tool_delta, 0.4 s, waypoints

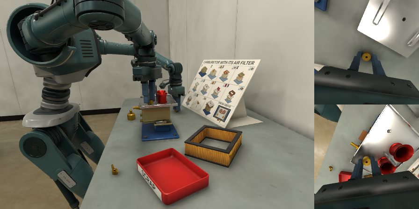R -37 150 664, -1 100 0, 61 1 79, 22. L 91 272 951, 1 100 0, -34 1 94, 31. Base. Camera 295, -1 25 97, 100 5 0

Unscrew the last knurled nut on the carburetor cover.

R500500502499500393492 L518509448500500526491 B500500500
